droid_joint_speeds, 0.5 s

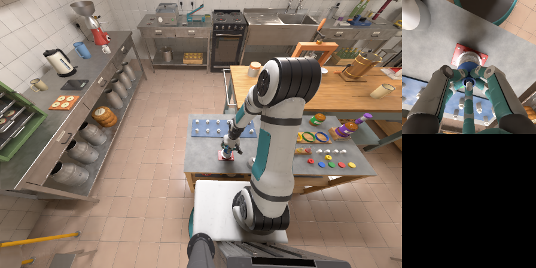R joints -2 32 130 0 19 -57, 444 14 119, 0 0 -100, 52 85 0, 21, tips 0 -17 146, 17 -5 145, 11 15 146, -11 15 146, -18 -6 146. Torso joints 805. Base. Camera 14 189 929, 55 2 -83, 3 -100 0

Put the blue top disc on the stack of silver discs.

[0.00, 0.04, -0.01, 0.00, -0.02, 0.00, 0.85, 0.000, -0.023, 0.009, 0.024, -0.009, 0.012, 0.018, 0.022, 0.014, -0.017, 0.025, 0.016, -0.025, -0.008, 0.013, 0.000, 0.000, 0.000, 0.000]
